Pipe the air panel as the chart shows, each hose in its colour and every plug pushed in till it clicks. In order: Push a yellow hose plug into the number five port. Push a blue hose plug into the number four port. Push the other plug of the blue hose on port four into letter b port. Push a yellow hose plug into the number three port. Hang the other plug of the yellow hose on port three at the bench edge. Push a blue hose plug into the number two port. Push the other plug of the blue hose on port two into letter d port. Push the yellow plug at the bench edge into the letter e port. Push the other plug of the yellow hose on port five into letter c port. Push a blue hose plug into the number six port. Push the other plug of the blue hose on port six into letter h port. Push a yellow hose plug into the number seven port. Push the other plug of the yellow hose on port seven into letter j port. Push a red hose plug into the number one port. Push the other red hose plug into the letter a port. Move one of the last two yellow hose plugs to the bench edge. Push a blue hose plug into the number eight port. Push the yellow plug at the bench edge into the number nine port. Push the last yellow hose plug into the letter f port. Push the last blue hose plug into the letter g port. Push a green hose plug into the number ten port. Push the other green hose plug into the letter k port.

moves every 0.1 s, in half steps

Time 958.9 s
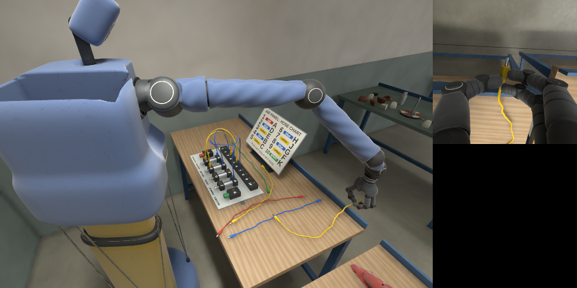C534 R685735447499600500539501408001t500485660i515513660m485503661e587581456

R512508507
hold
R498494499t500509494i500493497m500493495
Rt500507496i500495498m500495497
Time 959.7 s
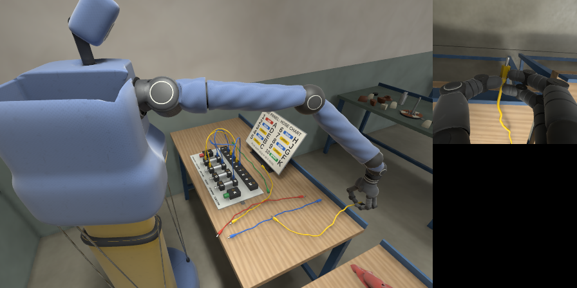C534 R687737448500600500540500408004t500484659i515514660m485505660e587584454

Rt500489501i500511500m500519501
Rt500494500
Rt500498499
Rm500501500
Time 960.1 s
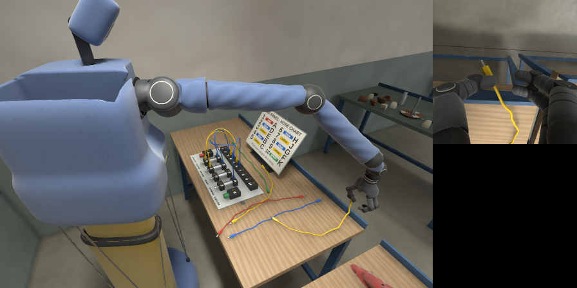C534 R687737448500600500539500408030t500473659i515525660m485526660e587584454

hold
hold
hold
hold
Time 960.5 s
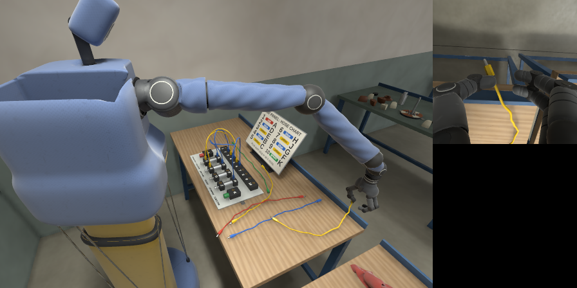C534 R687737448500600500539500408031t500473658i515526660m485526660e587584454

hold
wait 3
R494492498
R497482497
R497470492
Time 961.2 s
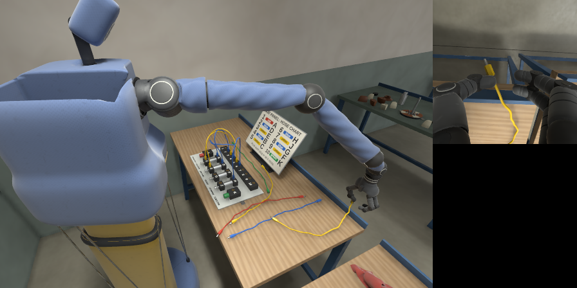C534 R687736448500600500539500408031t500473658i515526660m485526660e587584454

R495458481
R492454468
R489462459
R483476452
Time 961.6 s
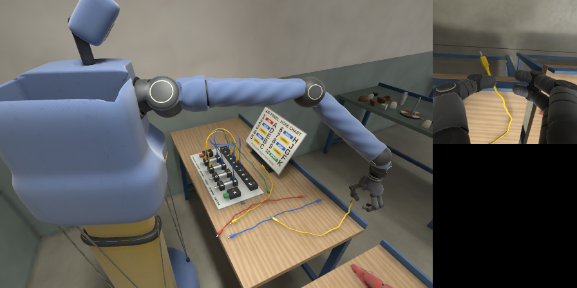C534 R686728441500600500539500408031t500473658i515526660m485526660e587578457

R483486458
R486490470
R489494485
hold
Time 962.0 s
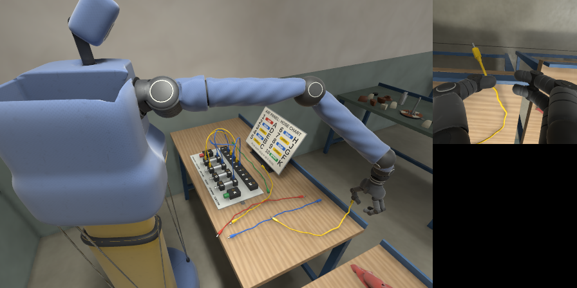C534 R684727437500600500540500408031t500473658i515526660m485526660e587577457

hold
hold
hold
hold
R498496499
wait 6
R500496515503498497500
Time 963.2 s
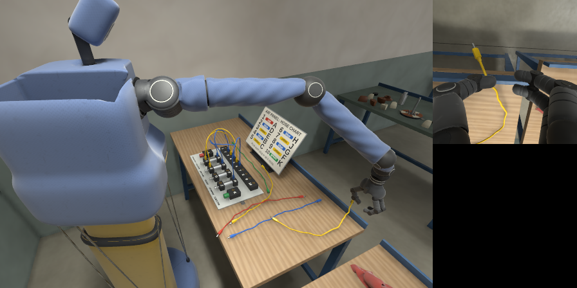C534 R684727437500600500540500408031t500473658i515526660m485526660e587578457

R505498530507496494500
R508500544516488483500
R508502549525482471500
R506504548531476463500
